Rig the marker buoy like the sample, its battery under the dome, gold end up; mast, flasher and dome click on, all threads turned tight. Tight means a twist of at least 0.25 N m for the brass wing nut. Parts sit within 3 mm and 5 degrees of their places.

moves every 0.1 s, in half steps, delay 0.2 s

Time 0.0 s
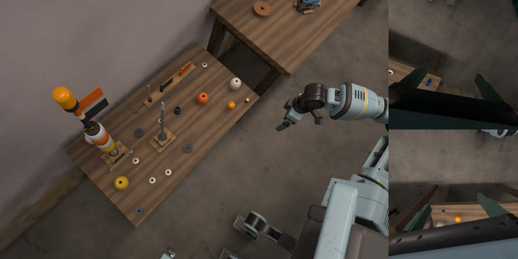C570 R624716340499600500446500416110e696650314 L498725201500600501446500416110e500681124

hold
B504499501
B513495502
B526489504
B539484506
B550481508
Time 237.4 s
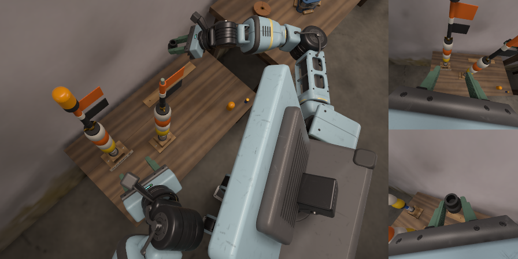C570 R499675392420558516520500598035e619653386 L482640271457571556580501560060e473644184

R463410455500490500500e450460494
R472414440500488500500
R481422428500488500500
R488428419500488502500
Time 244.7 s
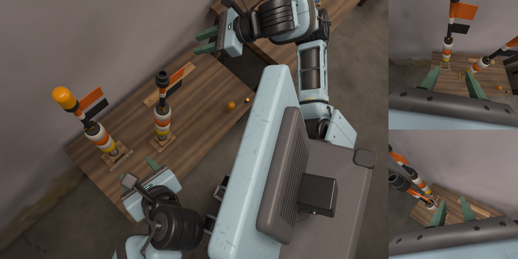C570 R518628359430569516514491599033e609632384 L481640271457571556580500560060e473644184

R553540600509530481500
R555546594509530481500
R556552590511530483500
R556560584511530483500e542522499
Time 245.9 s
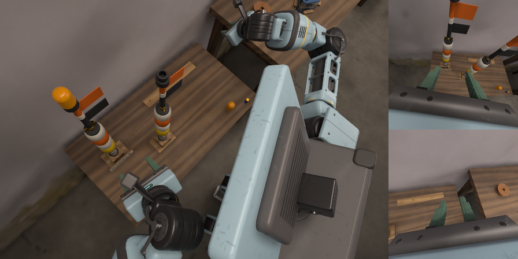C570 R553669407480576562571467563033e635650383 L482639271457571556580500560060e473644184

R538604499506530502500
R537604493506528502500
R537604489506528502500
R539604485506532504500
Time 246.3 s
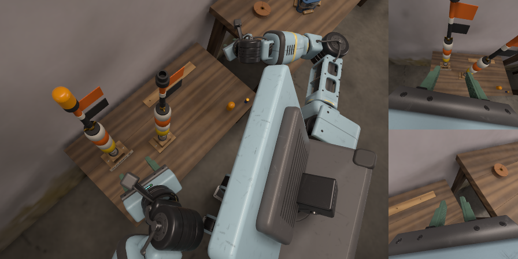C570 R561691408495572569584465542033e640654382 L482640271457571556580500560060e473644184

R543602483506536504500
R546600479508538503500e467514512
R550598477508540503500e461514511
R552594474508536507500
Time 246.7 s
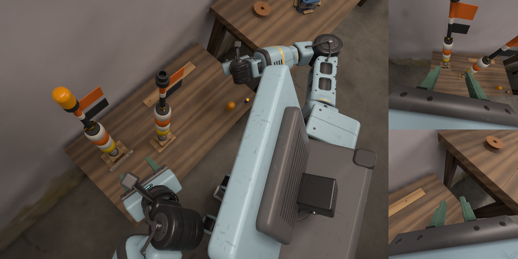C570 R570713405510569572592466519033e638657383 L482640271457571556580500560060e473644184

R554592470507526511500
R555588466507508517500
R557582462509494521500
R561574456508486523500
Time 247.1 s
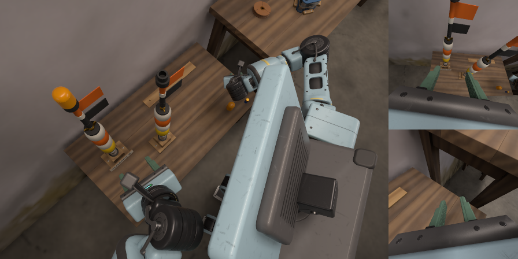C570 R581734399523565573596471496033e632661384 L481640271457571556580500560060e473644184

R564564450508484525500
R564548448508484527500
R560534450508484525500
R543520463507488519500
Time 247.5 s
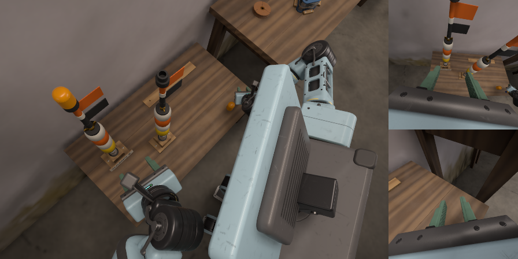C570 R595749390505562578599487504033e638665382 L482640271457571556580500560060e473644184

R526510476505494512500
R515504487503496508500
R509500493
R504500496
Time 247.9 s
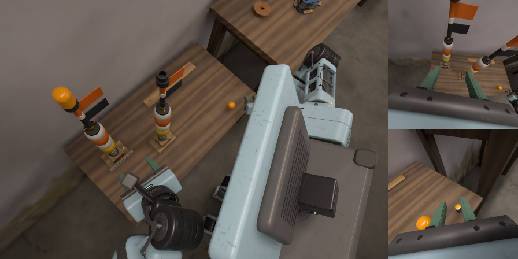C570 R603753383491557581599499512033e642666380 L482640271457571556580500560060e473644184

R502500498500500500500
hold
hold
hold
R500512504
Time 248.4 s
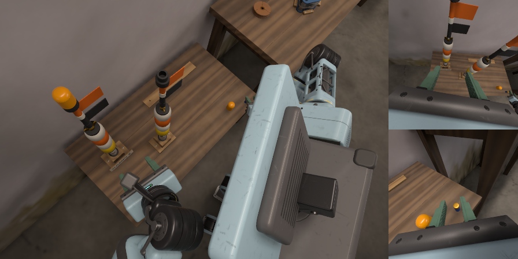C570 R604753382490557581599500512033e642667380 L482640271457571556580500560060e473644184

R499526510
R501536512e490522499
R501540512e492524499
R501534510
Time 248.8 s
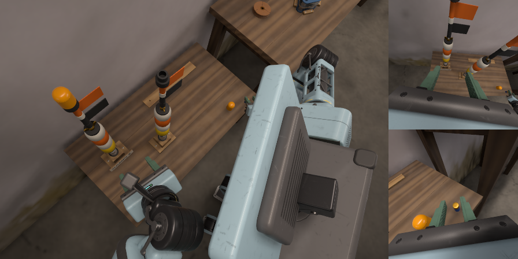C570 R604756383490557582599500513033e641668380 L482640271457571556580500560060e473644184

R497524508
R500512504
hold
hold
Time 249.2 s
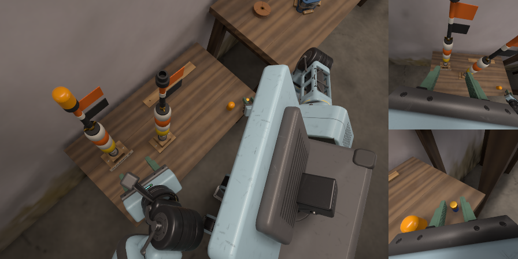C570 R604763385490557582599500513033e639672380 L482639271457571556580500560060e473644184

R500500500500500500479
hold
hold
hold
hold
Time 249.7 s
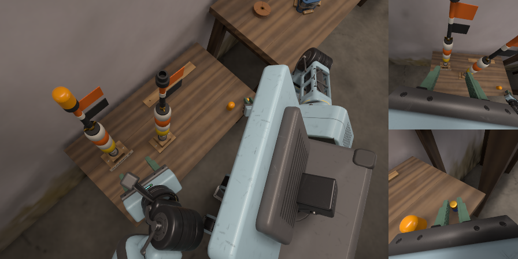C570 R604763385490557581599500513019e638673380 L482640271457571556580500560060e473644184

hold
R498474502498500500494
R491450507498498496500
R466442526501488486500
R439444542502478474500
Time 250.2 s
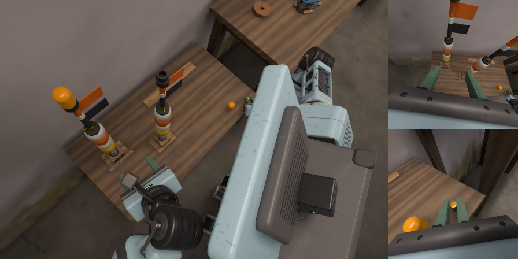C570 R604759386490558581599500513016e640671380 L482640271457571556580500560060e473644184

R424444549502472470500
R420440546502472470500
R421434538502474472500
R423428533502476474500
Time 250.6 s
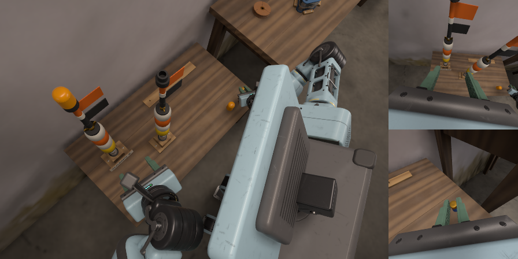C570 R591747394488559580594482528016e645663380 L481640271457571556580500560060e473644184

R428422527502478478500
R432418521501478480500
R433416515499478486500
R433414511494478496500
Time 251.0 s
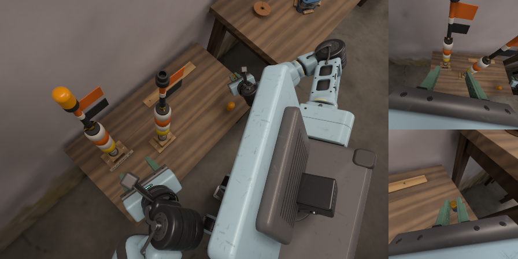C570 R575731401485561578584466543016e646659380 L482640271457571556580500560060e473644184

R433414507486478505500
R436412503479478513500
R438410500479478517500
R438408498481480517500
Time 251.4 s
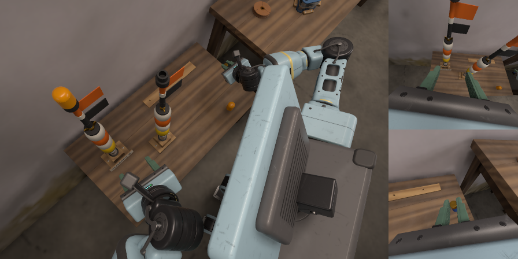C570 R560713403474567570575469558016e647656379 L482640271457571556580500560060e473644184

R440408496481482515500
R440408492481482513500
R443406490483482513500
R445404490485484513500
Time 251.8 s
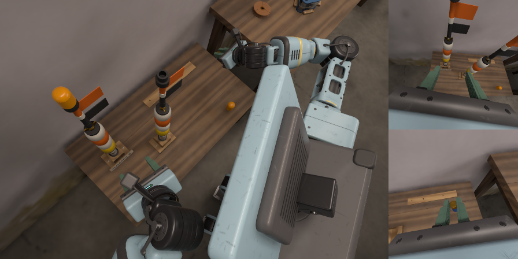C570 R547693402457572554568487572016e648653379 L482640271457571556580500560060e473644184

R447404490485486511500
R447406486485486511500e449492518
R447406482483484511500
R447404478483484513500
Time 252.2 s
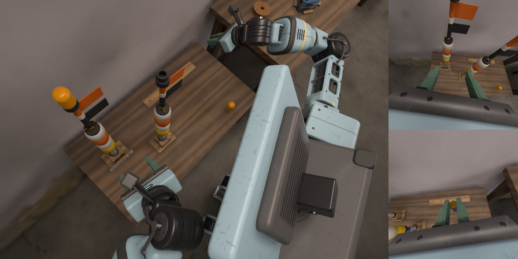C570 R537674400446573542561500580016e641653382 L482640271457571556580501560060e473644184

R446406472483482515500
R444406466481480515500
R445408460479480517500
R445410452479478517500e450464502 Le498500500
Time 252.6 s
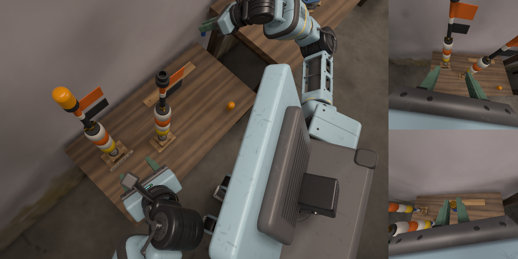C570 R524651394433571522548518586016e629651385 L482640271457571556580500560060e473643184

R448412446481478517500e452462501
R450414440485478517500e446466498
R451426434497478512500
R453428428512482507500
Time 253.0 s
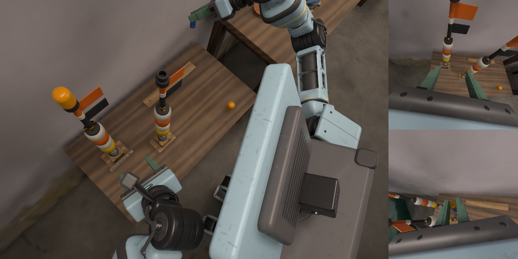C570 R513632383423564500530536588016e616645386 L482640271457571556580501560060e473643184

R456436421520482505500
R458444415522482506500
R462454411522482506500e439458480
R465460405520482505500e445460478 Le500494494
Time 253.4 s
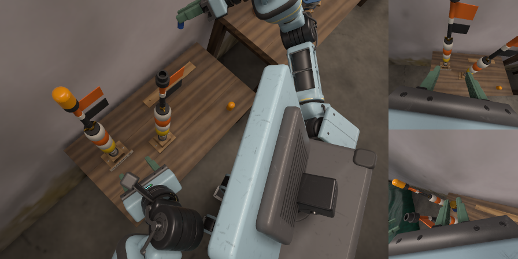C570 R503617367421561494515529595016e602638384 L481639271457571556580500560060e473644184

R469470400520482505500e448464476
R471476396522480506500e448468474
R475486400522480506500e450470472
R480492408518484503500e460474475
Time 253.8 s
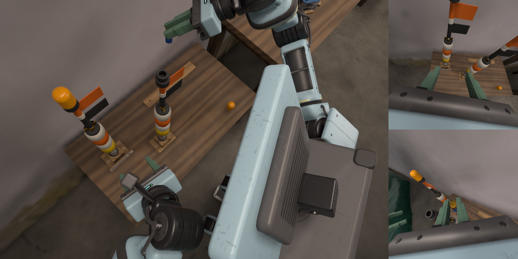C570 R495610347419559492501514599016e590630380 L482639271457571556580500560060e473643184

R487496435512488503500
R493498461508492503500
R497500480
R499500488502498500500
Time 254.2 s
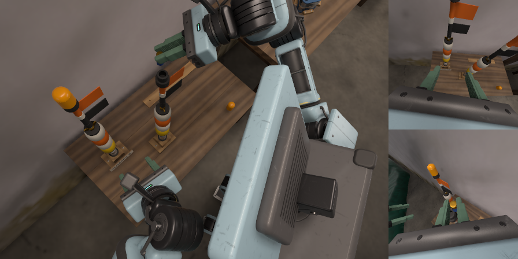C570 R491608330419558491490502599016e581625375 L482640271457571556580500560060e473643184

R499500490502498500500
R497500490
hold
hold
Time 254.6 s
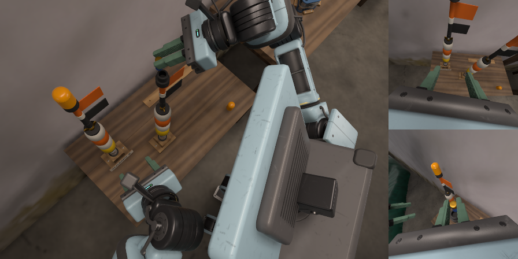C570 R491608327419558490488500599016e579624374 L482640271457571556580500560060e473643184

hold
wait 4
R510506497
R516510495
R514510497
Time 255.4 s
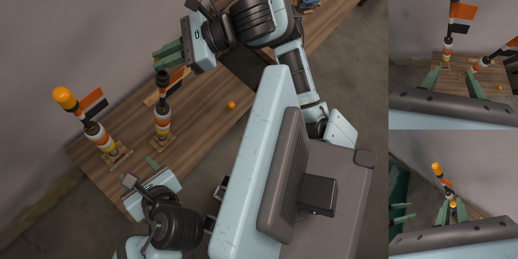C570 R491608326419558490488500599016e579624373 L482640271457571556580500560060e473643184

R508508499
R502508498
R500510498
R500510500
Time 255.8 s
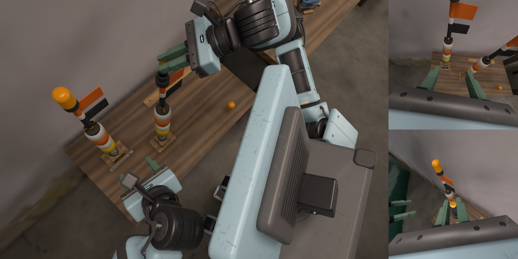C570 R493610326419558490488500599016e580625375 L482640271457571556580500560060e473643184

R500510502
R500510500
R500508500
R500506500
